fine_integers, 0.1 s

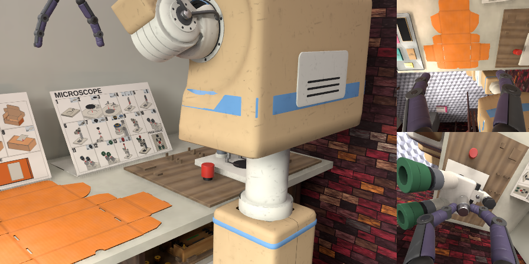R 310 -284 326, 1 -1 -100, 96 27 1, 20, tips 0 -18 145, 0 19 146. L 350 290 438, 0 0 -100, 0 -100 0, 126, tips 0 75 146, 0 -74 147. Base. Camera -500 713 452, 70 -68 -24, -70 -72 1
31008,-28361,32620,18914,24945,33,2046,0,-1794,14531,0,1913,14551,35028,29048,43796,-31410,3,20,12610,0,7456,14602,0,-7406,14655,0,0,0

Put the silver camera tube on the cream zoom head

31064,-28357,32601,21622,22649,5,574,0,897,13151,0,-2043,12285,35022,29055,43802,-31412,1,34,12610,0,7457,14601,0,-7406,14654,26,-25,5
